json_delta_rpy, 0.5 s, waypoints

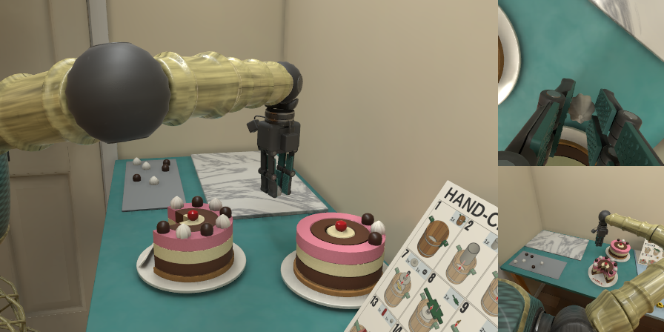R 686 -449 120, 0 2 -100, 100 -3 0, 24. Camera 105 -1199 481, 53 79 -32, 83 -55 2

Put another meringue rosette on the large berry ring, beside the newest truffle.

{"arm": {"position": {"x": 44.4, "y": -114.3, "z": 28.2}, "rotation": {"roll": -0.5, "pitch": 0.0, "yaw": 5.1}, "grip": 0.19}}
